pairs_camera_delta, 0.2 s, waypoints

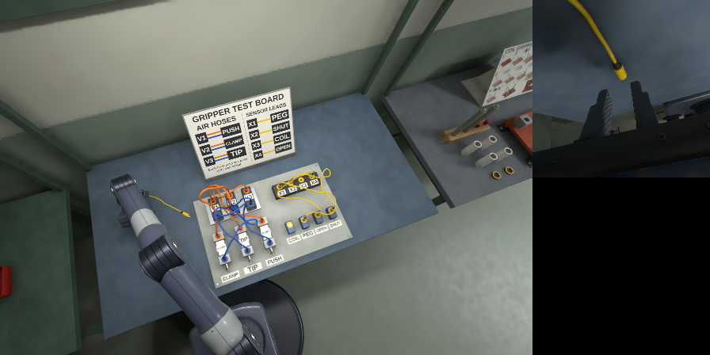R -456 223 1003, 13 87 48, 97 -21 12, 26. Base. Camera 1086, 3 -39 -92

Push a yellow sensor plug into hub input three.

position x=+0 y=+0 z=+0 rotation rx=+0.1 ry=+0.1 rz=+0.1 | base forward=+0 left=+0 turn_left=+0.0
